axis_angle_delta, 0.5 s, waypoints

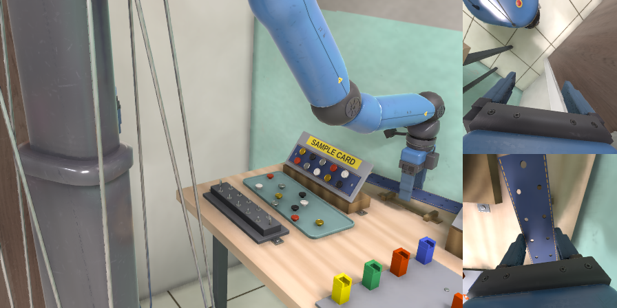R 521 -495 51, 0 0 -100, 94 -35 0, 58. L 372 341 136, 0 0 -100, 5 100 0, 94. Base. Camera -652 -490 617, 84 36 -40, 40 -92 2

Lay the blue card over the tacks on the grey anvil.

right position: -1.6 2.9 10.6; rotation: -0.05 0.11 -0.99 3.4; gripper: 5.4
left position: 0.0 0.0 0.0
base: 0.0 0.0 0.0
